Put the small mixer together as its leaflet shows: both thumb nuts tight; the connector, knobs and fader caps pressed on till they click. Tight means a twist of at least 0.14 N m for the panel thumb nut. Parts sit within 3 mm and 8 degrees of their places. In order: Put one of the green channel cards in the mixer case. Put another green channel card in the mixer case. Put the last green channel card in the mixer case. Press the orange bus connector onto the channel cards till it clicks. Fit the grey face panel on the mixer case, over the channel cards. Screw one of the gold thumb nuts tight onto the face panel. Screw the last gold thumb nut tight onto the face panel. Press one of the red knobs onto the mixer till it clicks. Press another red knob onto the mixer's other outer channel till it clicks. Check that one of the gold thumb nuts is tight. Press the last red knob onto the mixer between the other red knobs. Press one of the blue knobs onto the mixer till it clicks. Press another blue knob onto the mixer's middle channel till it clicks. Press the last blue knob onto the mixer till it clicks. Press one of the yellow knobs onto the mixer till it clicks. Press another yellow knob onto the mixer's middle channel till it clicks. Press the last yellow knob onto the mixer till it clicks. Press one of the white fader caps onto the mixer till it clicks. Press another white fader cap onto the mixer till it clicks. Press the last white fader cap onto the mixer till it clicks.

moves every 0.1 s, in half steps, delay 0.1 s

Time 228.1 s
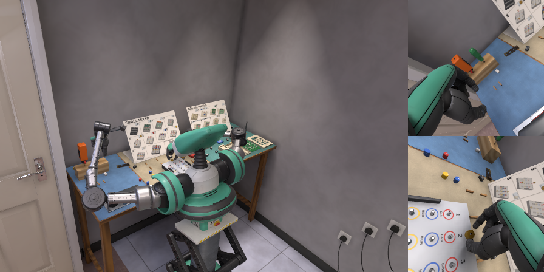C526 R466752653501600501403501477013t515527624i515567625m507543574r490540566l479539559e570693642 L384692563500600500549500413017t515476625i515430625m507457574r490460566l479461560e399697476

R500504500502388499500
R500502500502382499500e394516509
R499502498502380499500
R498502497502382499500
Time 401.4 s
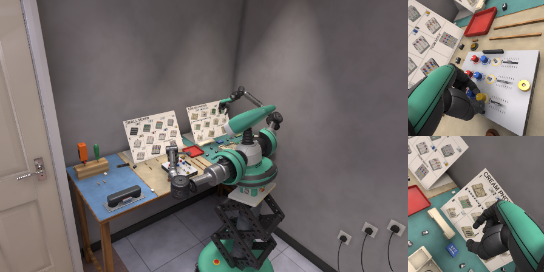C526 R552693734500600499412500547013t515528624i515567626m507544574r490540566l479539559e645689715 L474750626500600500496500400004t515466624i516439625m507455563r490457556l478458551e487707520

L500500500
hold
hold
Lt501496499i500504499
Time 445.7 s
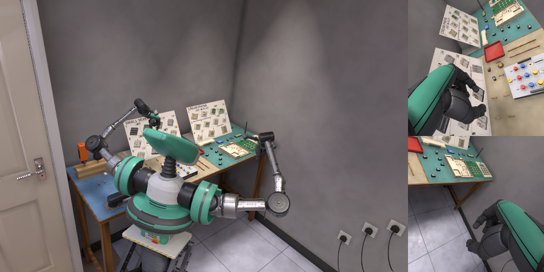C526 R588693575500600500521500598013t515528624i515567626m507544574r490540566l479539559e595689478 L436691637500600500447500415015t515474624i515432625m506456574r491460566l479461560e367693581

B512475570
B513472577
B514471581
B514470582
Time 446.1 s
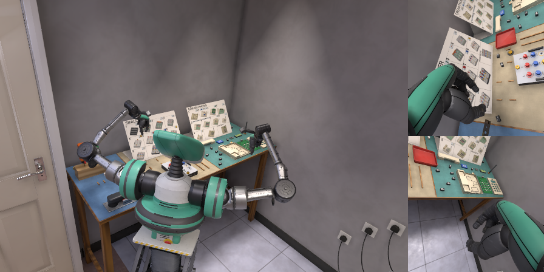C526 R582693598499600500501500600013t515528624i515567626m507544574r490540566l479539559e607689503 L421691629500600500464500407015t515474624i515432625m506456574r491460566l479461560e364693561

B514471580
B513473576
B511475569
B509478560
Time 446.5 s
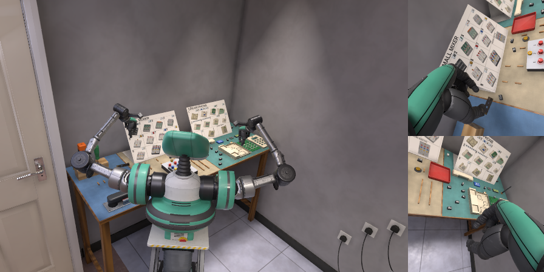C526 R570693622499600500480500598013t515528624i515567626m507544574r490540566l479539559e615689535 L406691617500600500486500401015t515474624i515432625m506456574r491460566l479461560e365693538

B508482549
B506487536
B504492522
B501497510
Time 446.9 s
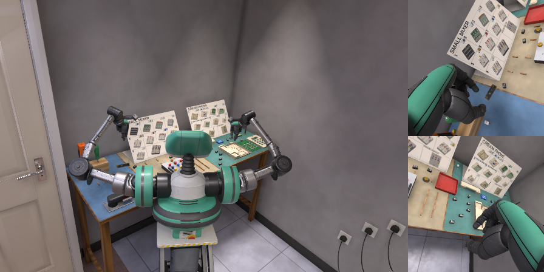C526 R561693635499600500467500595013t515528624i515567626m507544574r490540566l479539559e616689556 L399691609500600500498500400015t515474624i515432625m506456574r491460566l479461560e368693523

B500500507
B500500512
B502500520
B502501528
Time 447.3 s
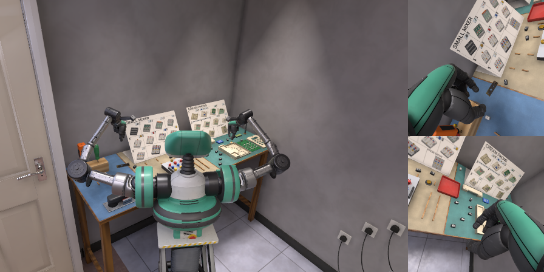C526 R557692636499600500464500593013t515528624i515567626m507544574r490540566l479539559e615689560 L395691605500600500502500400015t515474624i515432625m506456574r491460566l479461560e369693519

B502502536
B502502545
B503502552
B504502559
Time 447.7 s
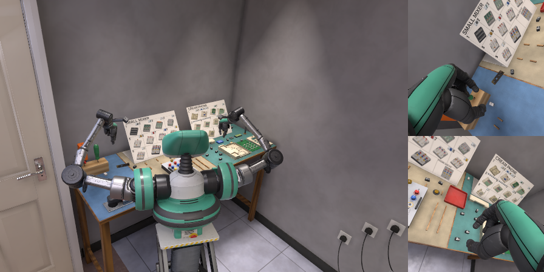C526 R541693643499600500454500589013t515528624i515567626m507544574r490540566l479539559e609689572 L385691595500600500512500401015t515474624i515432625m506456574r491460566l479461560e367693508

B504503565
B504503571
B504503576
B505503580
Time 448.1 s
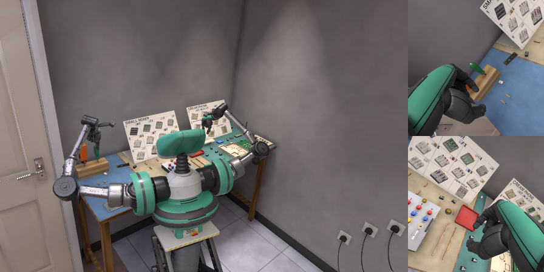C526 R514693650500600499439500579013t515528624i515567626m507544574r490540566l479539559e594689592 L369691573500600500531500405015t515474624i515432625m506456574r491460566l479461560e368693486

B505504583
B505503586
B505503589
B505503590
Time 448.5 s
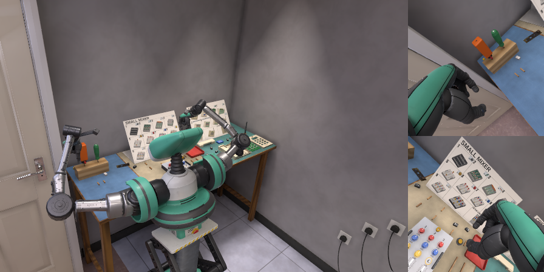C526 R478693651500600499422500562013t515528624i515567626m507544574r490540566l479539559e570689613 L355691543500600500552500415015t515474624i515432625m506456574r491460566l479461560e374693458

B506504590
B506504590
B505504589
B505504587
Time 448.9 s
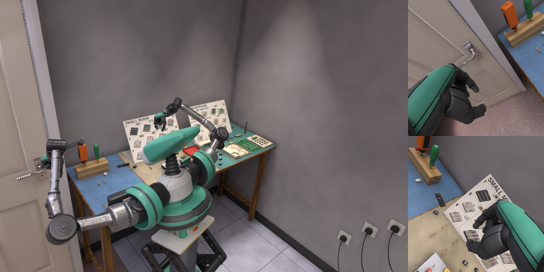C526 R440693643500600499409500541013t515528624i515567626m507544574r490540566l479539559e538689630 L348691507500600500572500430015t515474624i515432625m506456574r491460566l479461560e388693430

B505503584
B505503581
B504503577
B504503572
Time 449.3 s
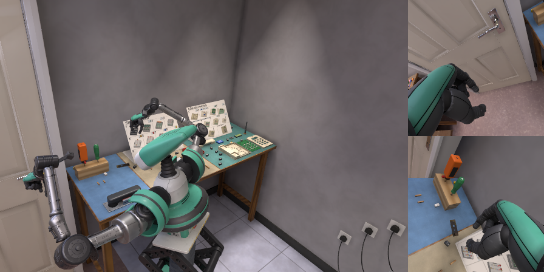C526 R408693628500600499402500518013t515528624i515567626m507544574r490540566l479539559e506689637 L350691474500600500586500449015t515474624i515432625m506456574r491460566l479461560e407693408

B504502566
B504502559
B503502553
B502502546
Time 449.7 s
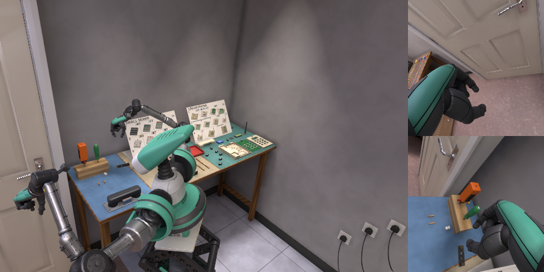C526 R386693611500600500400500501013t515528624i515567626m507544574r490540566l479539559e480689638 L357691449500600500594500465015t515474624i515432625m506456574r491460566l479461560e426693394

B502502538
B502501530
B502501522
B501500514
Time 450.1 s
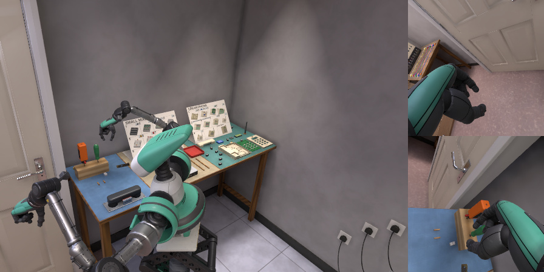C526 R375693599500600500400500490013t515528624i515567626m507544574r490540566l479539559e464689636 L363691435500600500597500475015t515474624i515432625m506456574r491460566l479461560e438693387

hold
hold
hold
hold
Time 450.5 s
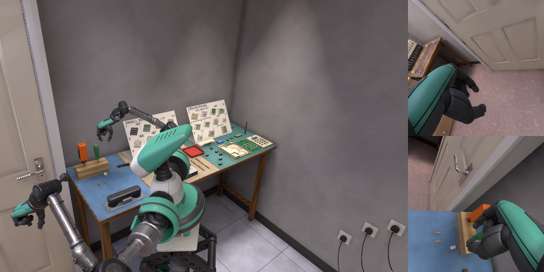C526 R373693598500600499401500489013t515528624i515567626m507544574r490540566l479539559e461689635 L364691434500600500597500477015t515474624i515432625m506456574r491460566l479461560e441693386

hold
R493500504494504499500t500499500
R488500510489510498500
R475502521479518497500
R463502531468526499500
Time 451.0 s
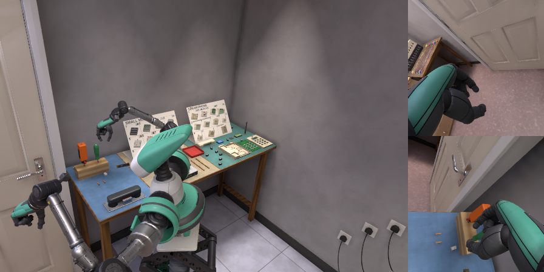C526 R372693598501600496400500492013t515527624i515567626m507544574r490540566l479539559e461689635 L364691434500600500597500477015t515474624i515432625m506456574r491460566l479461560e441693386

R450504544458536501500
R443506551449544502500
R439508554443548508500
R438508555444550513500
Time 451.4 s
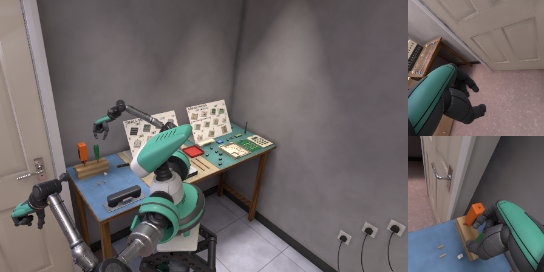C526 R363693605497595469401502515014t515527624i515567626m507544574r490540566l479539559e460691635 L364691434500600500597500477015t515474624i515432625m506456574r491460566l479461560e441693386

R439512556445550519500
R435518559449548521500
R435532561460540519500
R435544561472528516500
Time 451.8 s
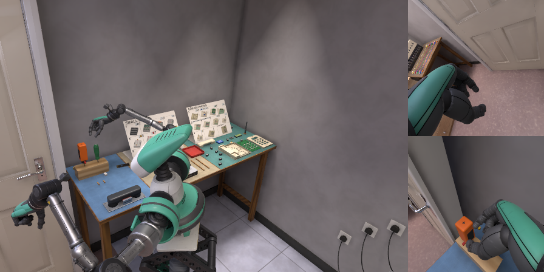C526 R349695615472576441412504547014t515527624i515567626m507544574r490540566l479539559e462695636 L364691434500600500597500477015t515474624i515432625m506456574r491460566l479461560e441693386

R442550554485516510500
R454546544494508506500
R469532530
R483520518
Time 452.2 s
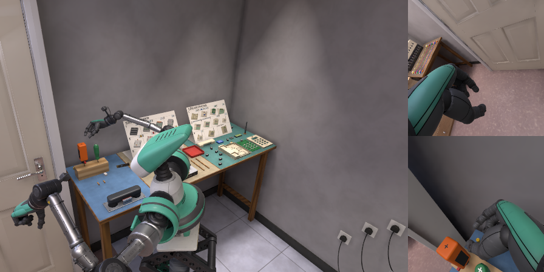C526 R336704625459565436418505557014t515527624i515567626m507544574r490540566l479539559e459697636 L363691434500600500597500477015t515474624i515432625m506456574r491460566l479461560e441693386

R493508507
hold
R500500500
hold
hold
